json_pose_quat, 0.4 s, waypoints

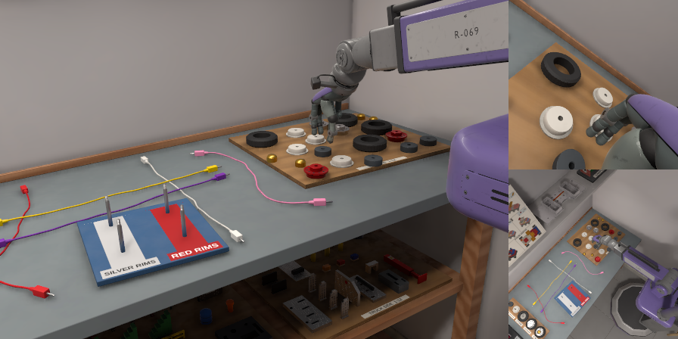R 682 -106 64, 0 0 -100, 97 -26 0, 52, tips 15 14 122, 24 81 123, 6 81 123, -8 31 78, -19 32 71. Base. Camera -196 693 447, 77 -52 -37, -57 -82 -3
{"arm": {"position": [0.682, -0.106, 0.064], "rotation": [0.003, -0.793, -0.609, 0.001], "gripper": 0.052, "thumb": [0.015, 0.014, 0.122], "index": [0.024, 0.081, 0.123], "middle": [0.006, 0.081, 0.123], "ring": [-0.008, 0.031, 0.078], "little": [-0.019, 0.032, 0.071]}, "base": [0.000, 0.000, 0.000]}

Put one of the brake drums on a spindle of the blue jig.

{"arm": {"position": [0.682, -0.103, 0.054], "rotation": [0.003, -0.793, -0.609, 0.000], "middle": [0.006, 0.080, 0.123], "little": [-0.018, 0.033, 0.071]}}
